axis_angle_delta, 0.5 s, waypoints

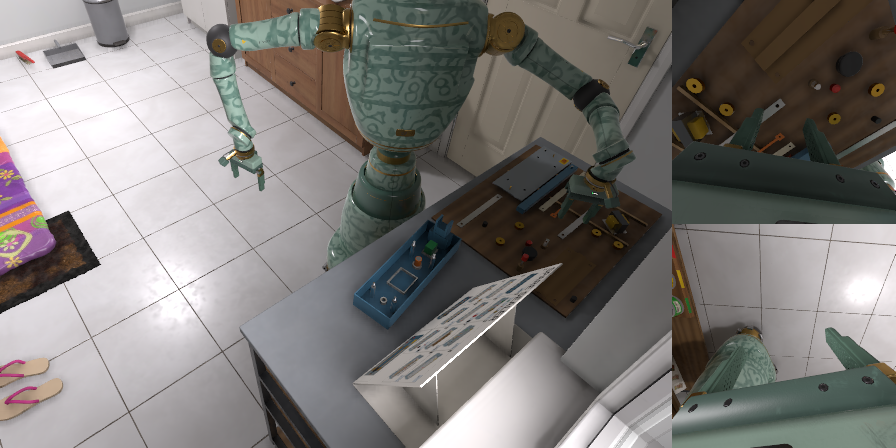R 103 -523 682, 0 0 -100, -56 -83 0, 110. L 459 443 904, 1 -6 -100, -21 -98 5, 57. Base. Camera 1336 -243 1798, -68 2 -73, 0 100 3

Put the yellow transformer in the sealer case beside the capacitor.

right position: 0.0 0.0 0.0
left position: -5.3 18.2 -1.6; rotation: 0.17 0.04 0.99 19.7
